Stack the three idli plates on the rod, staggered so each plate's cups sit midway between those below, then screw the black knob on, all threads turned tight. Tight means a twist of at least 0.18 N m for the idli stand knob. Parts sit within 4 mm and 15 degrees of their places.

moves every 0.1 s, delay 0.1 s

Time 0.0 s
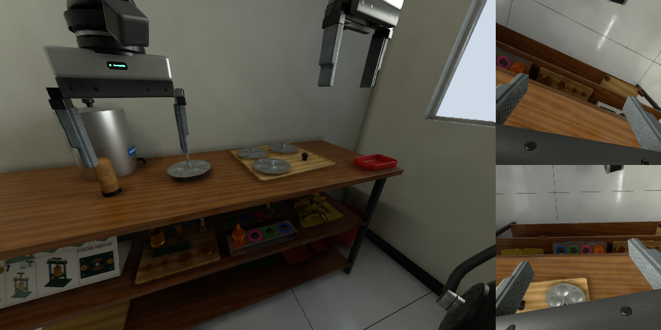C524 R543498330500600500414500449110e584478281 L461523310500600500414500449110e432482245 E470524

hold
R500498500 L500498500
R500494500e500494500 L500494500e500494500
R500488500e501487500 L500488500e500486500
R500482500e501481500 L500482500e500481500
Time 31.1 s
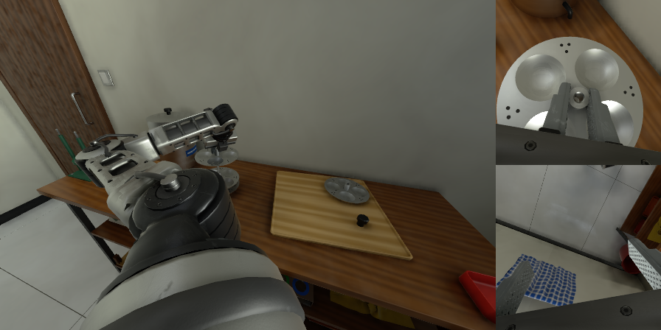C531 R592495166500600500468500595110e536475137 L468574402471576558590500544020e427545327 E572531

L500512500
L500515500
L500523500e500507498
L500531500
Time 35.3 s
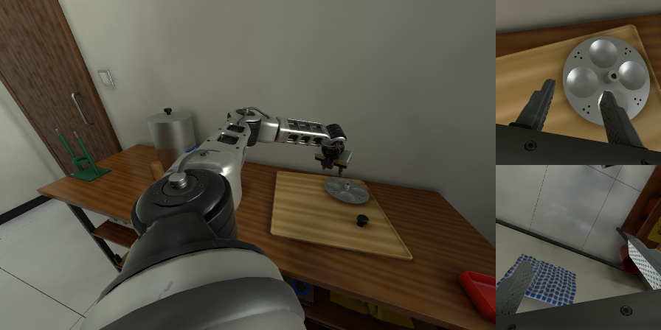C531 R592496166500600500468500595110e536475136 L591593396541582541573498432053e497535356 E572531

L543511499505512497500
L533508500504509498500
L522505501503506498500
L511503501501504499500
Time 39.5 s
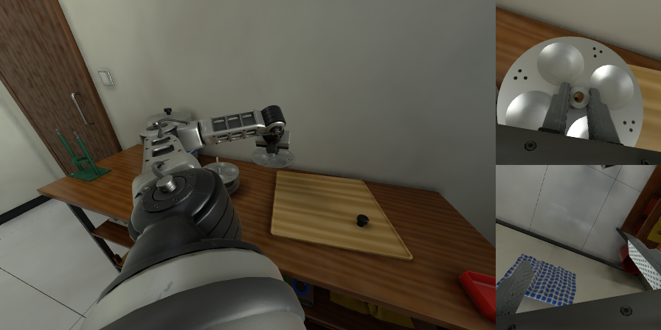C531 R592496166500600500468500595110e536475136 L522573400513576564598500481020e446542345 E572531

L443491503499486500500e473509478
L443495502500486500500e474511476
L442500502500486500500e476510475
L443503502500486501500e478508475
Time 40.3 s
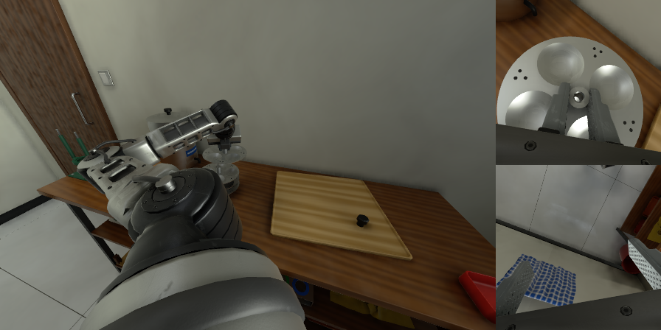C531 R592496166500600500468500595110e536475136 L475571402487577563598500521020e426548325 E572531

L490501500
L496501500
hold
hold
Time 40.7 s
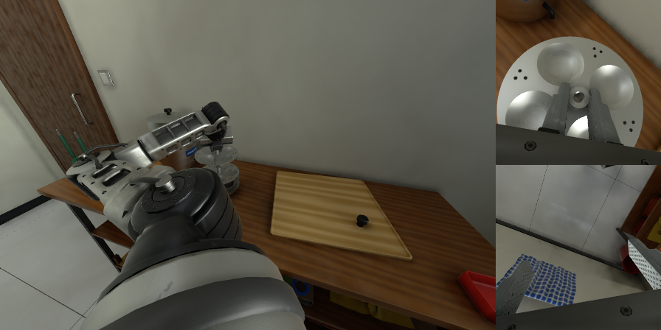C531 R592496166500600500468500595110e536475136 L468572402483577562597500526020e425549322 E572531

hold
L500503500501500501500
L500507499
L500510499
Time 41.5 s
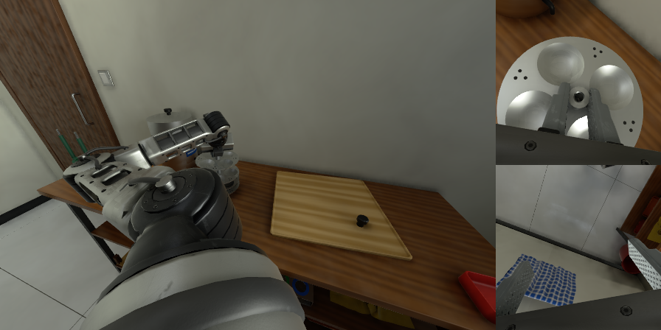C531 R592496166500600500468500595110e536475136 L468580402483576563597501526020e424550321 E572531

L500520499e499505497
L500517500e500506498
L500510500
L500504500
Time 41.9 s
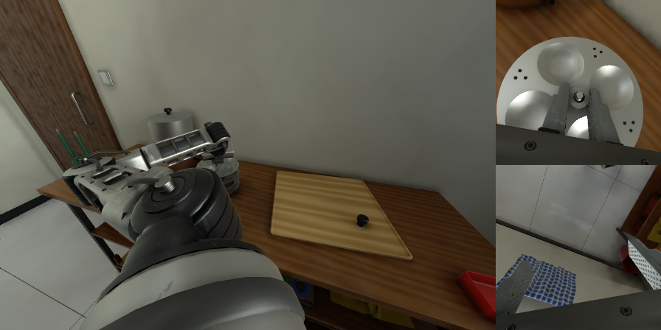C531 R592496166500600500468500595110e536475136 L468586402483576563597501526020e424551320 E572531

hold
hold
hold
L500500500500500500532
hold
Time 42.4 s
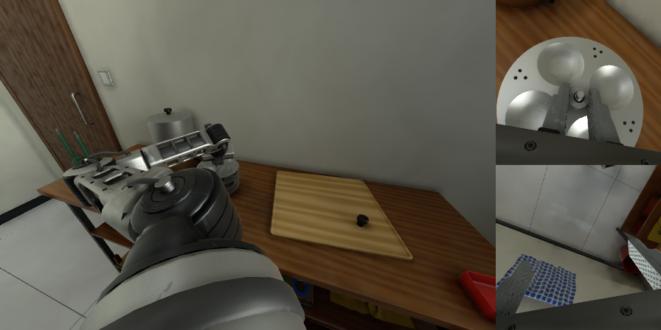C531 R592496166500600500468500595110e536475136 L468587402483576563597501526022e424551320 E572531

hold
hold
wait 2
L502487495
L505474489
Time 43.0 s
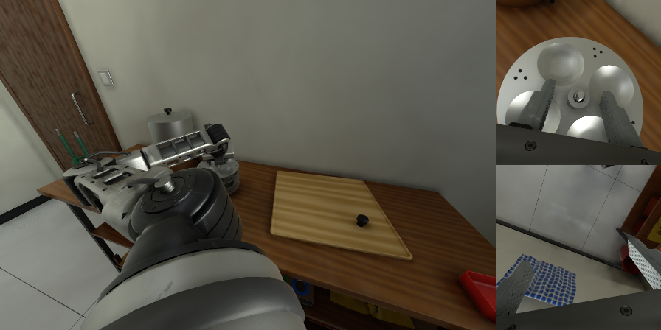C531 R592496166500600500468500595110e536475136 L468587402483576563597501526052e424551320 E572531

L516472483498501500500
L530477480495502501500e510495518
L541490480493503501500e520496528
L547503481492503501503e525494532
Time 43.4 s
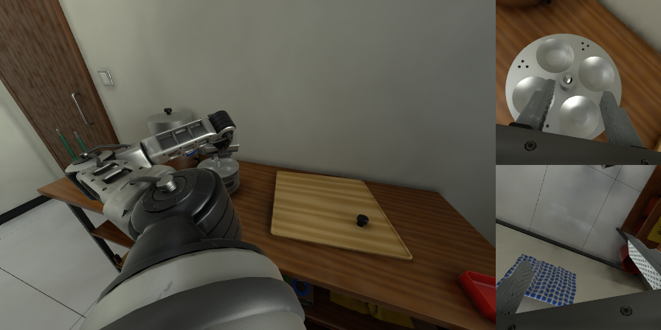C531 R592496166500600500468500595110e536475137 L476576395483578561597502524052e426549324 E572531

L550509482492504501500e527492532
L550509482491504501500e531492532
L550509481491504500500
L550509481491505500500
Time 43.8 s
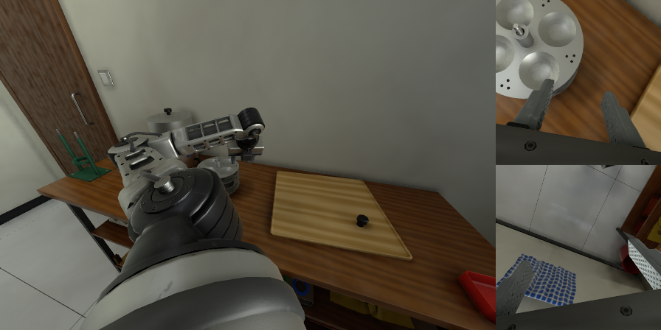C531 R592496166500600500468500595110e536475136 L497579387485585551598506518055e437546338 E572531

L550509481492505500500
L550509481492504500500
L550509481491504500500
L550508482491505499503
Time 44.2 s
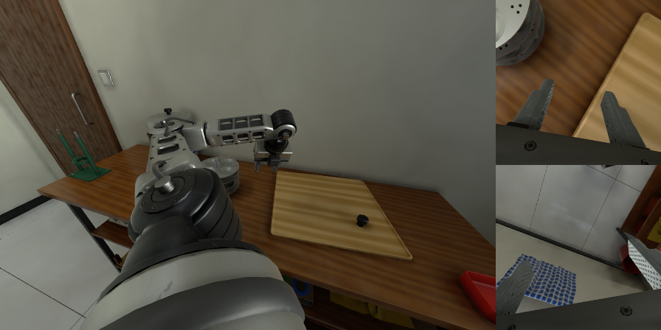C531 R592496166500600500468500595110e536475136 L519583379488590541599508511055e454540349 E572531

L550508481492505499500
L550508481492505499500
L550508481492505499500
L550508481492505499500
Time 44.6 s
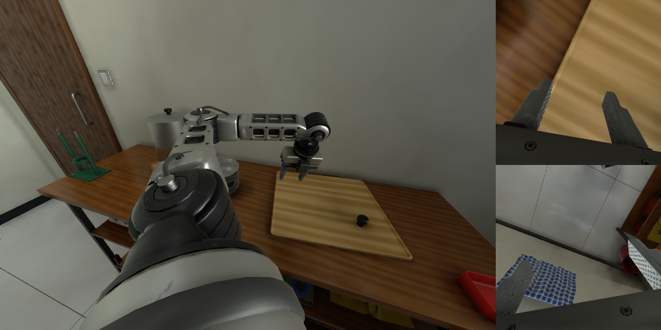C531 R592496166500600500468500595110e536475136 L541586371491595530600508503058e474535356 E572531

L550508481492505499500e545492500
L550508481492505498500e545492497
L550508482492505498500
L550509481492505498503
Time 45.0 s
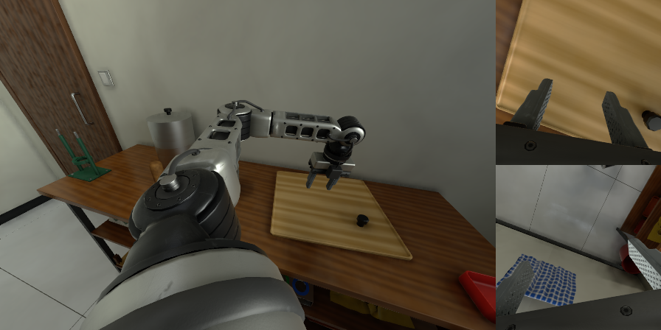C531 R592496166500600500468500595110e536475136 L563590363494598519600507495058e494531356 E572531

L549510481493505498500
L548511482493505498500
L544512484493505498500
L538512486494504498500
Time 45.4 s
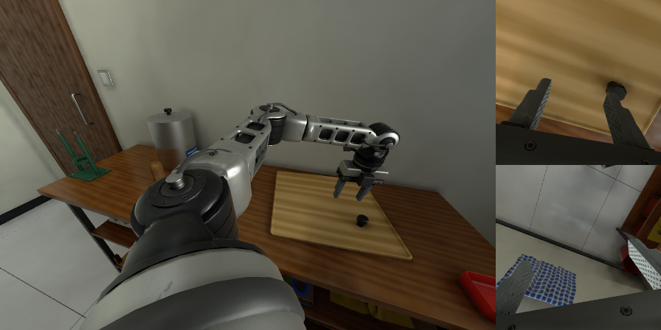C531 R592496166500600500468500595110e536475136 L587595354498600506599503485061e519533349 E572531

L529509489496503498500
L519506493497502499500
L510503497499501499500
L504501499
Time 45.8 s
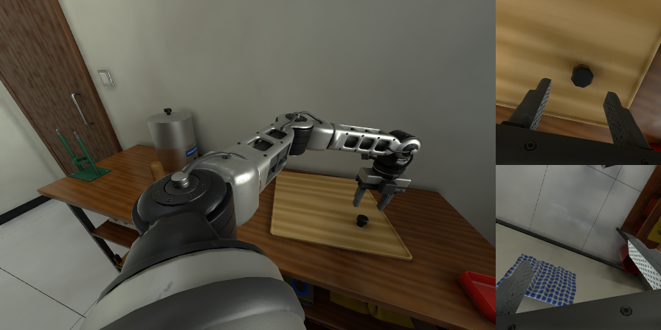C531 R592496166500600500468500595110e536475136 L598599350499600500598501482061e527535345 E572531

hold
hold
hold
L499512501
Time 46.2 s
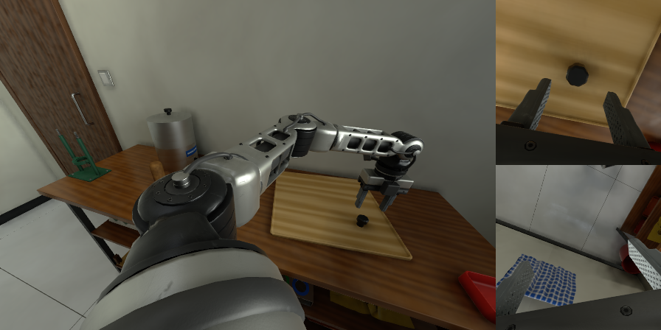C531 R592496166500600500468500595110e536475136 L599599349500600500598500481061e528536344 E572531

L499525501499501500500
L500531501
L500529501
L500523501
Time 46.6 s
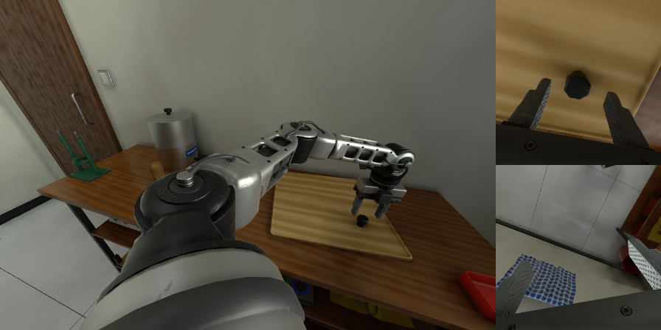C531 R592496166500600500468500595110e536475136 L599609350500600499598500480061e528540343 E572531

L500516500
L500509500
L500503500
hold
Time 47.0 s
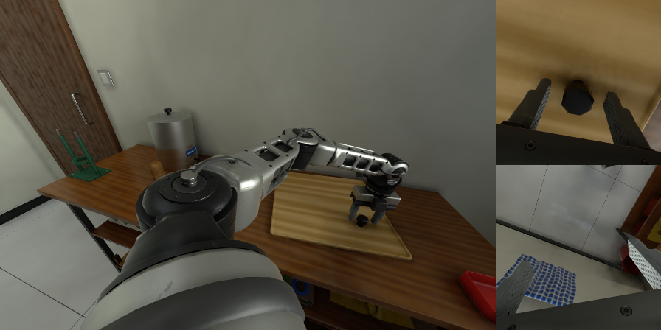C531 R592496166500600500468500595110e536475136 L599615350500600499598500480061e529543343 E572531

L500499500500500499460
L500500500500500500460
L500500500500500500460
L500500499500500500490
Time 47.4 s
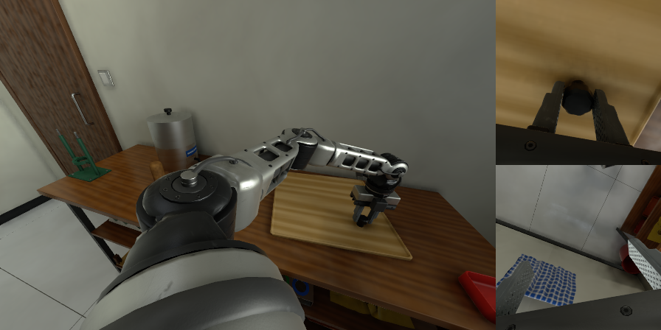C531 R592496166500600500468500595110e536475136 L599615350500600499598500480032e529543343 E572531

L500500500500500500490
L500500500500500500490
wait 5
L500486500
L499471501
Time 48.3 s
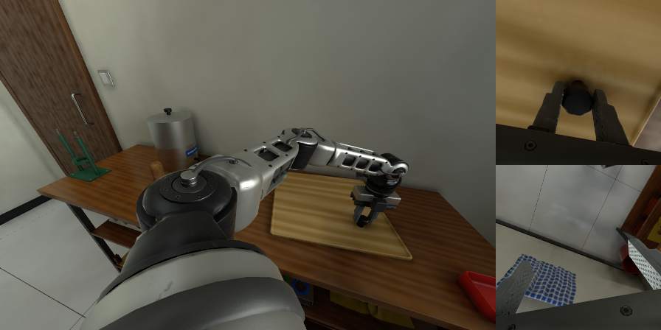C531 R592496166500600500468500595110e536475136 L599615350500600500598500480032e529543343 E572531

L494459503500496500500
Re500501500 L485457506500491500500e482476512
L471466512500484500500
L458478516500477501500
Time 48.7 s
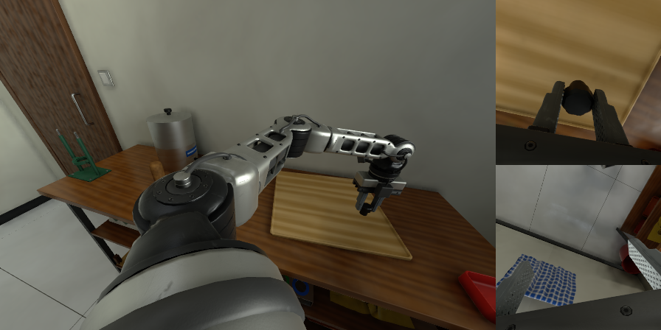C531 R592496166500600500468500595110e536475136 L596599351501600500599499487032e524535346 E572531

L452485519499473501500
L452487519499472500500
L452487519500472500500
L452487519500472501500
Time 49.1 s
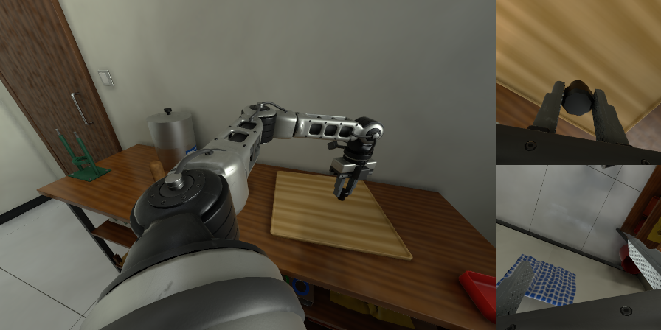C531 R592496166500600500468500595110e536475136 L576591359501600500597499525032e504532354 E572531

L452487520500472501500
L452488520500472500500
L452487519500473500500
L452487519500473501500
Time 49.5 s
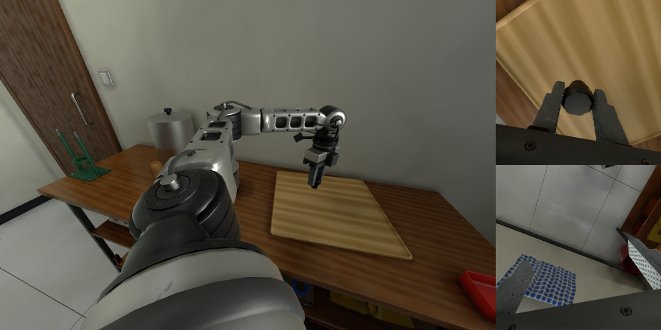C531 R592496166500600500468500595110e536475136 L555586367501600500578499563032e483533357 E572531

L452487519500472501500
L452487519500472500500
L452487520500473500500
L452488520499473501500
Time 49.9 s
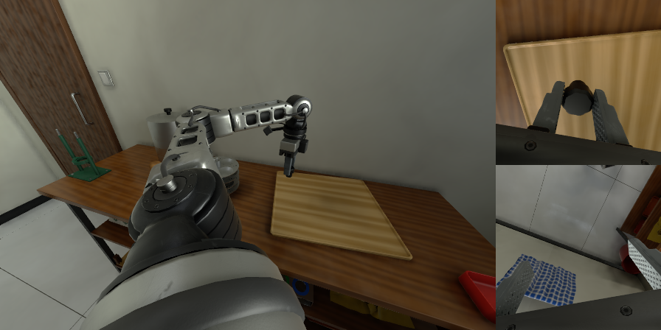C531 R592496166500600500468500595110e536475136 L534580375501600501545499589032e465536354 E572531

L452487519499472501500e473512488
L452487519500472500500
L452489519500473500500
L452490520500473501500e479499489
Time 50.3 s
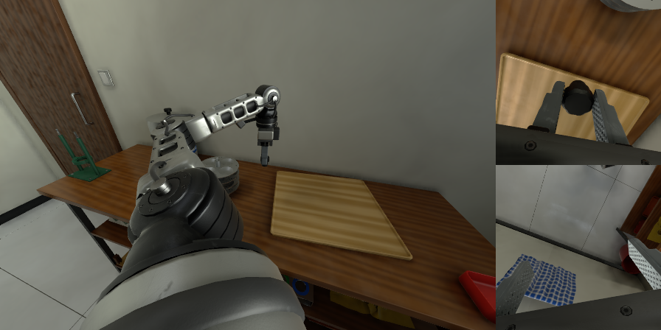C531 R592496166500600500468500595110e536475136 L512574384501600500504500600032e453541349 E572531

L452492519500472501500e477492487
L451495519500472501500e477488486
L451497520500472500500e479485487
Re500500499 L452499520500472500500e483481487
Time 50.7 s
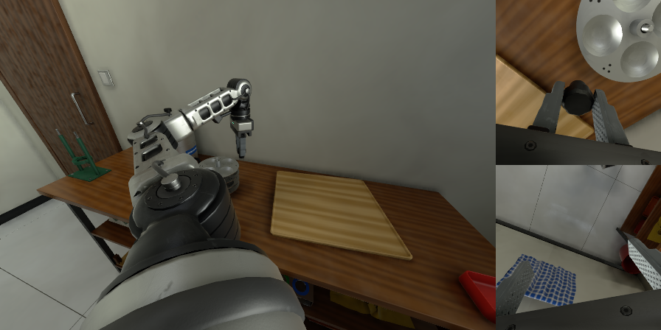C531 R592496166500600500468500595110e536475136 L488571393500600500458501591032e441537342 E572531

L456501518500475501500e487481489
L463503515500479501500e492483492
L477508509501486500500e493490493
L490512504501494500500
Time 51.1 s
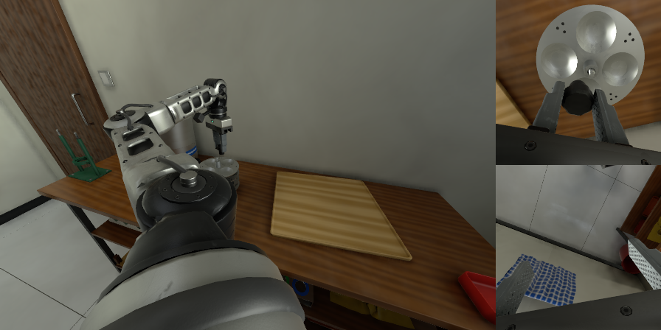C531 R592496166500600500468500595110e536475136 L470571400500600499429500570032e437530338 E572531

L497509501
hold
L500500500500500500500
hold
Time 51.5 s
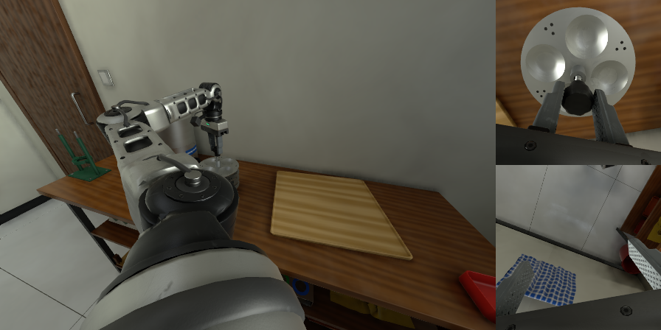C531 R592495166500600500468500595110e536475136 L469574401500600500427500568032e436530337 E572531

hold
L500504500
L500507499
L500508499
L500508500
